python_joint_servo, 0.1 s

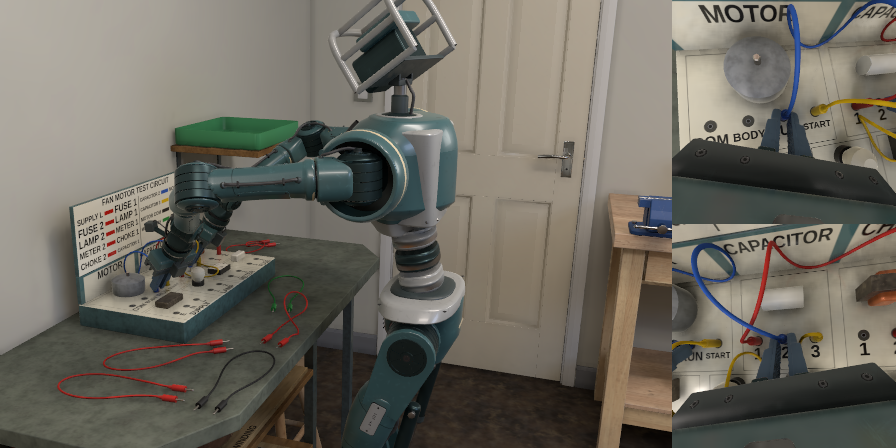R joints 88 19 -115 80 61 -49 70, 603 -76 89, 50 7 -86, 13 -99 0, 11. L joints 88 25 -119 83 55 -37 63, 604 93 78, 54 -19 -82, -34 -94 -1, 11. Torso joints 462. Base. Camera -344 1519 701, 31 -91 -27, -95 -32 1
right.servo_j([1.532, 0.338, -2.008, 1.392, 1.061, -0.862, 1.228])
right.gripper.move(0.011)
left.servo_j([1.535, 0.431, -2.082, 1.448, 0.964, -0.648, 1.105])
left.gripper.move(0.011)
torso.move(0.462)
base.move(0.000, 0.000, 0.000)

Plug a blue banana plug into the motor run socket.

right.servo_j([1.528, 0.333, -2.009, 1.379, 1.072, -0.859, 1.216])
right.gripper.move(0.000)
left.servo_j([1.511, 0.411, -2.098, 1.410, 0.964, -0.624, 1.105])
left.gripper.move(0.000)
